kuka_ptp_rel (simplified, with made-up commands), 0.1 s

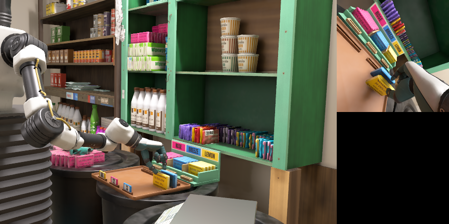R joints -19 41 107 -16 -46 47, 398 -484 717, 16 -40 -90, 94 -21 26, 13, tips 15 27 124, 16 67 125, 7 43 74, -10 40 66, -21 39 59. Torso joints 263. Base. Camera -635 -1417 1087, 75 65 -11, 66 -75 2

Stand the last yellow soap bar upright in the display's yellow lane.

PTP_REL {A1 0.46, A2 -0.86, A3 -0.92, A4 -0.42, A5 0.70, A6 -0.47}
GRIP(13.4)
